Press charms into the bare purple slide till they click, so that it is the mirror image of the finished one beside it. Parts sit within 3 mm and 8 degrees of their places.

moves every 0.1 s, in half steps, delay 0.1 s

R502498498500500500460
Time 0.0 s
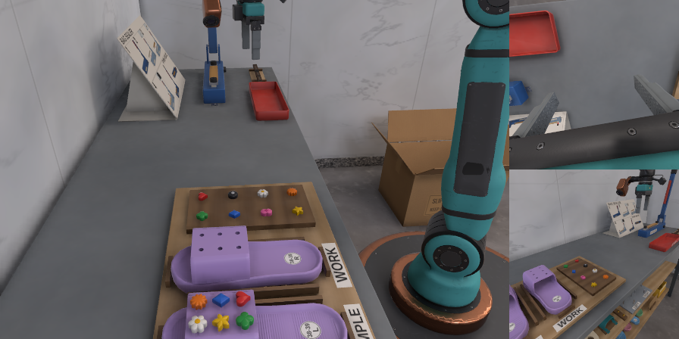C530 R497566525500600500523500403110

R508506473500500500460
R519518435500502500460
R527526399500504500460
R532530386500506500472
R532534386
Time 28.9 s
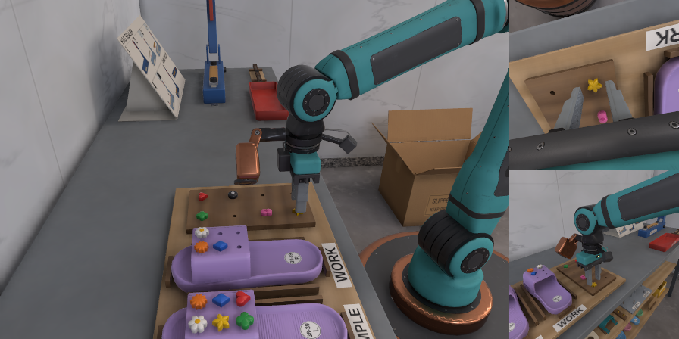C530 R522617417500600500509500400034

hold
hold
R502500502
R502500502500500500466
hold
hold
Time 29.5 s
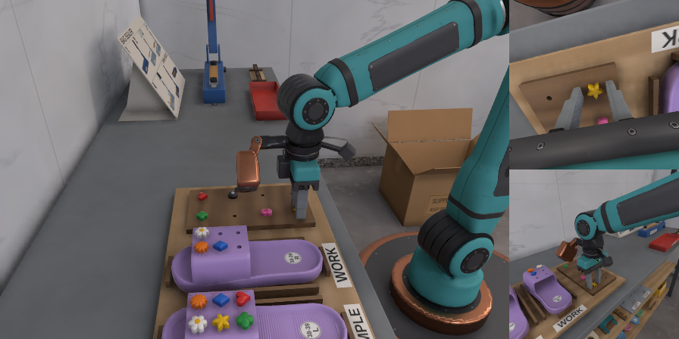C530 R522619418500600500509500400022

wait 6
R500500498
hold
hold
R502500500
hold
R502494500
R502474500
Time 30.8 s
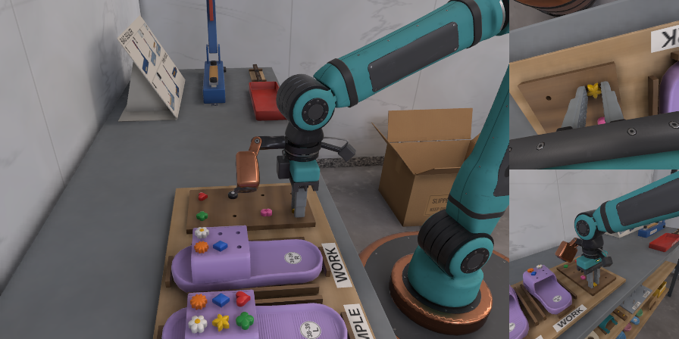C530 R522619417500600500509500400021

R498448498
R484424480
R468414460
R448422437
R437436424
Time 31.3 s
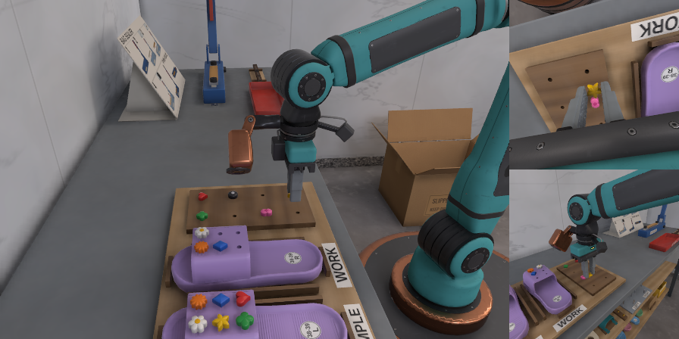C530 R516604412500600500509500400021

R429454414
R426466410
R424478407
R424484407
R424492407
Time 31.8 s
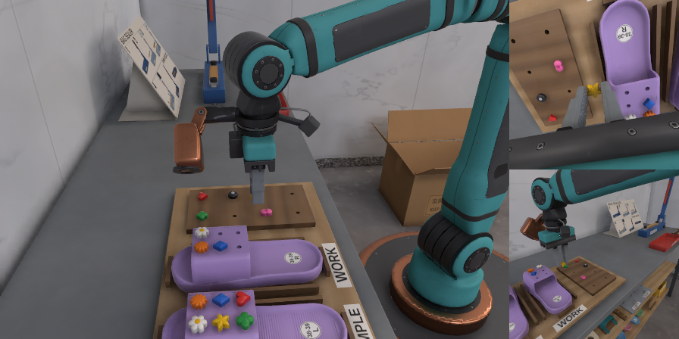C530 R497597394501600501509500400021

R427498412
R450500440
hold
R497496495
hold
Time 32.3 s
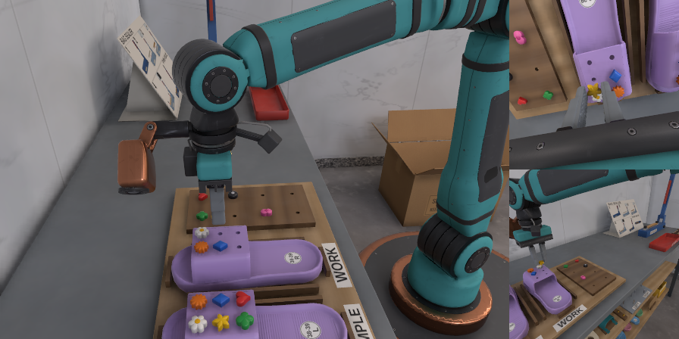C530 R485597383500600500509500400021

hold
R500520502
R502538502
R502544502
R502536502
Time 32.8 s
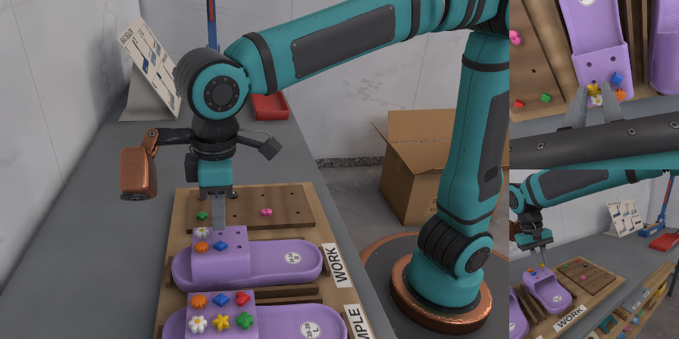C530 R485602383500600500509500400021

R502530502
R502530502
R502522500
hold
R502506500
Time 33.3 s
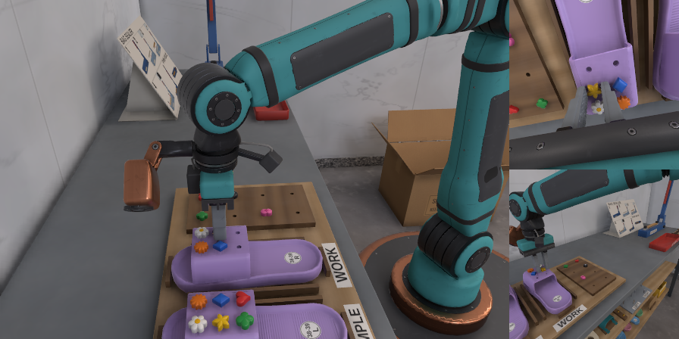C530 R485605383500600500509500400021

R502492500
R502488500
hold
hold
R502494502
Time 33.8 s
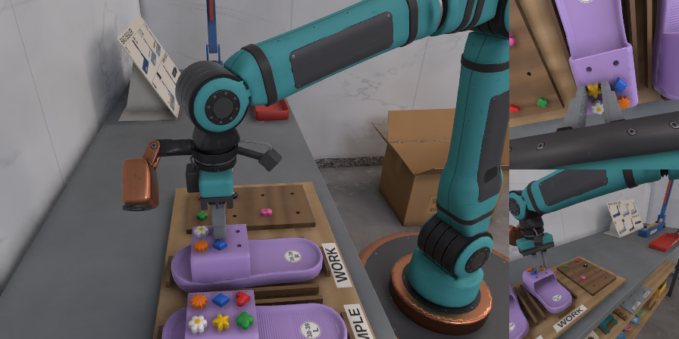C530 R485604383500600500509500400021

hold
hold
hold
R502496502
R502494502
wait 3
R502502502
R502508502
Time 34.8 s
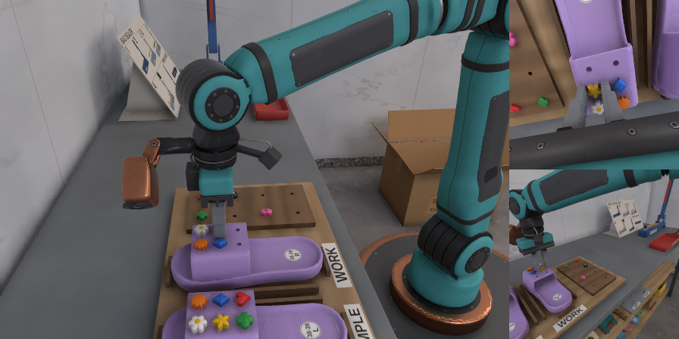C530 R485604383500600500509500400021

hold
R502502502500500500510
R502498500500500500505
hold
hold
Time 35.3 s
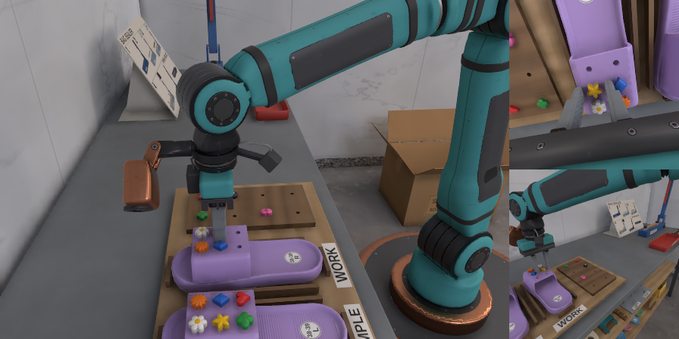C530 R485605384500600500509500400026

hold
hold
R502472502
R498452508500500500508
R485452540
R469472575
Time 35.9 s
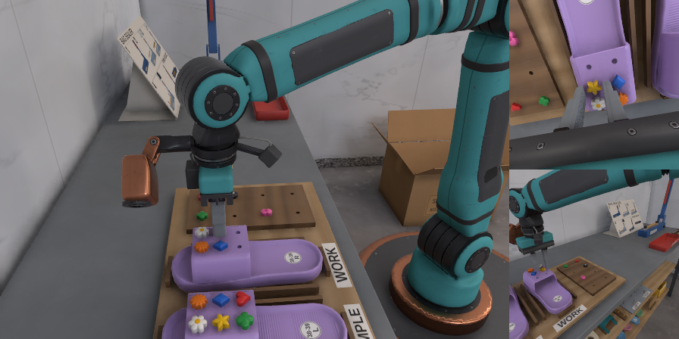C530 R485600384500600500509500400034

R459492601
R456500607
R456510607
R456518607
R456528605
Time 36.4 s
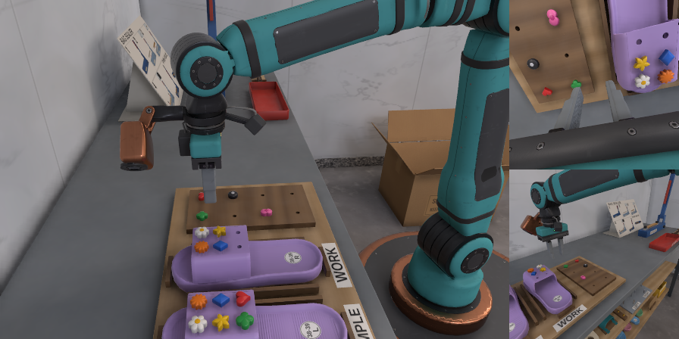C530 R478600407501600500509500400034

R457538601
R461552592
R468562579
R478546552
R490522525
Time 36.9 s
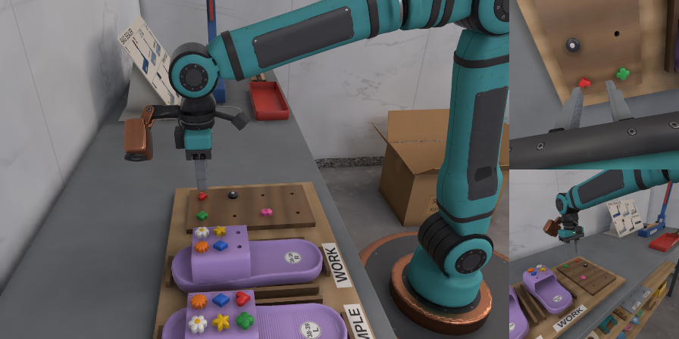C530 R472611429501600500509500400034

hold
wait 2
R502498500
hold
hold
R502500498
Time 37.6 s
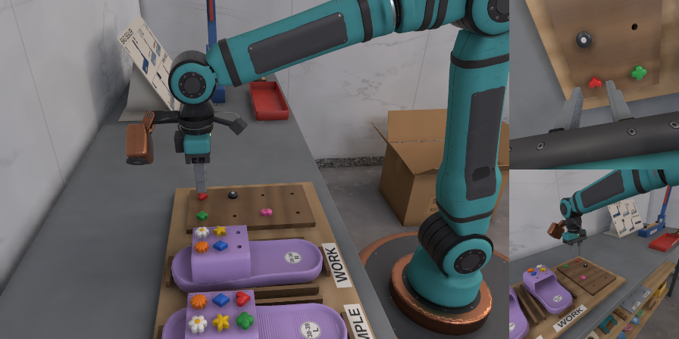C530 R472612430500600500509500400034

hold
hold
hold
R502516500
R502534500
R502540500
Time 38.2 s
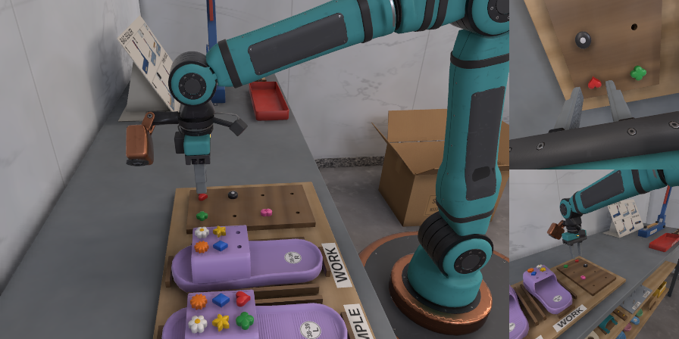C530 R472614430500600500509500400034

R502528500500500502500
R502512500
R502502500
hold
R502498500500500500466
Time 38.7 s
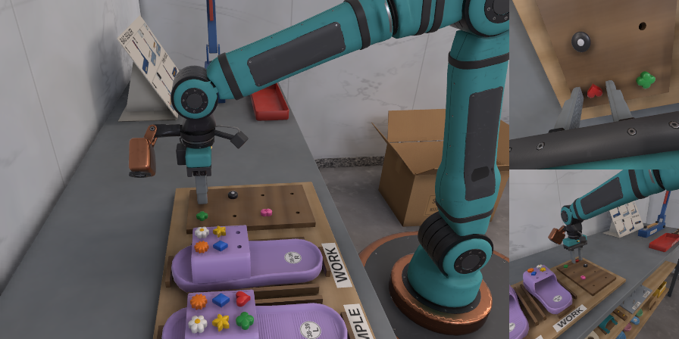C530 R472620430500600500509500400034

hold
hold
hold
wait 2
R502472500
R503446497
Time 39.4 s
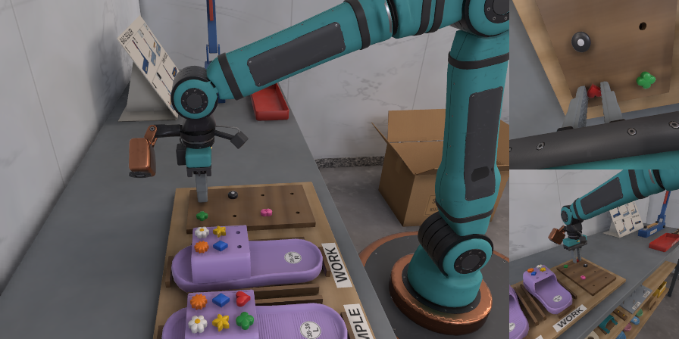C530 R472619430500600500509500400020

R515422477
R529420451
R543426426
R550440413
R554454405
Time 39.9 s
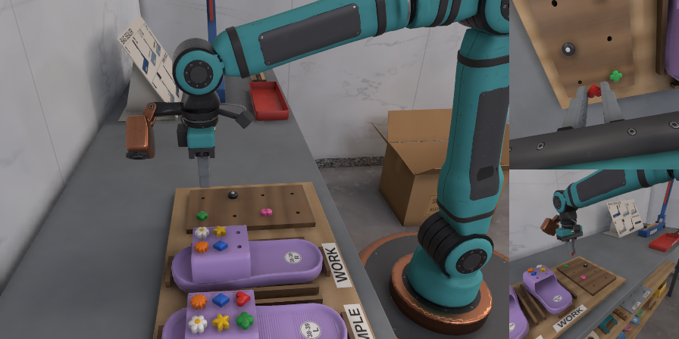C530 R476603418500600501509501400020

R555466402
R557476400
R558482398
R560486399
R560490397
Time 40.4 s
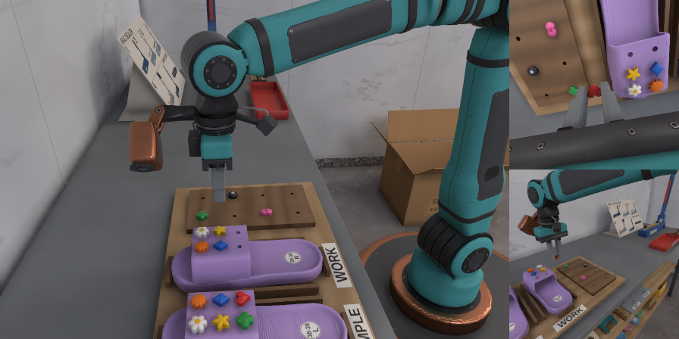C530 R486597394500600501509501400020

R560494397
R554498404
R537500435
R519500469
hold
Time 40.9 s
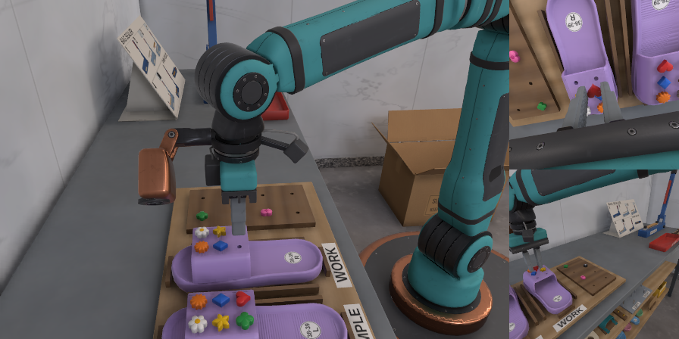C530 R494597375500600501509501400020

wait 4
R500498502
hold
hold
hold
R502518502
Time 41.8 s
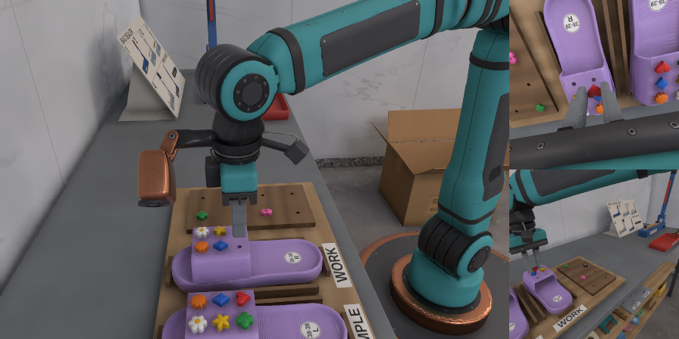C530 R494597375500600500509500400020

R502538502500498500500
R502544502
R502536502
R502530502
R502528502
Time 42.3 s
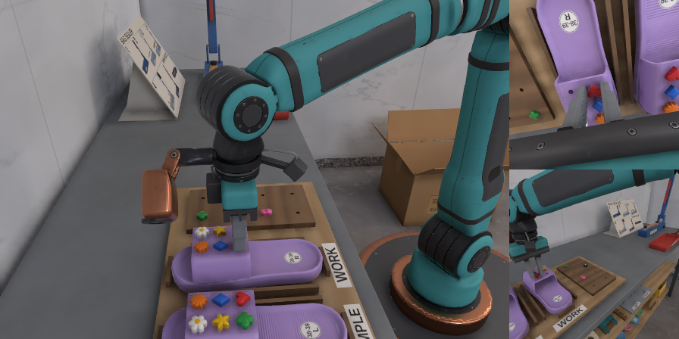C530 R494605375500600500510500401020

R502522502
R502518502
R502504502
R502490502
R502486502
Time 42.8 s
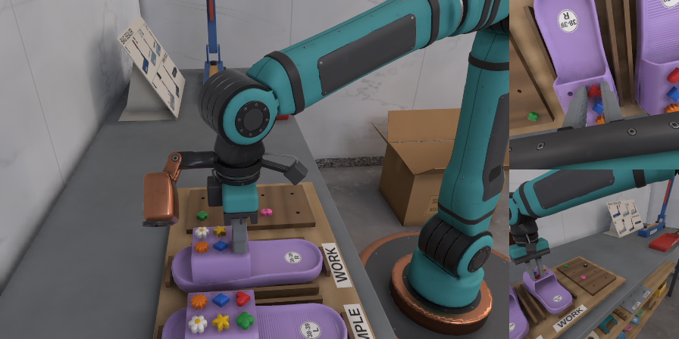C530 R493605375500600500510500401020

hold
hold
hold
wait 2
R502502502
R502506502
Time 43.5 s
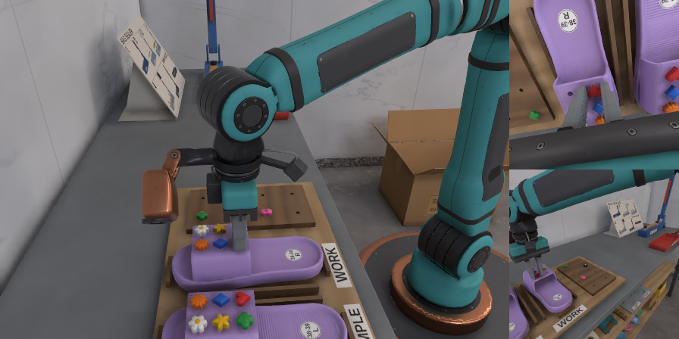C530 R494604375500600500510500401020

R502506502
R502502502500500500510
R502500502500500500505
hold
hold
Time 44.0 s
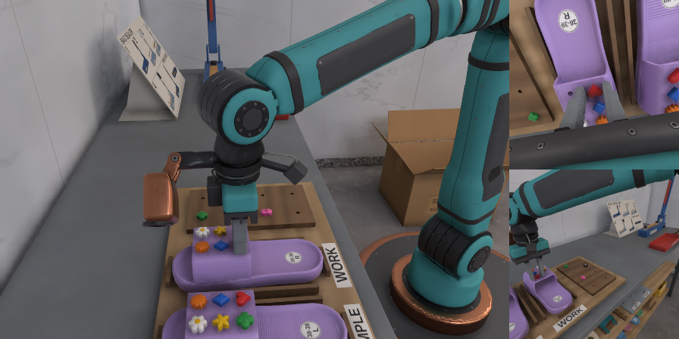C530 R494606376500600500510500401025

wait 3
R500472500
R496450507500500500509
R475450539
R450472575
R431496599
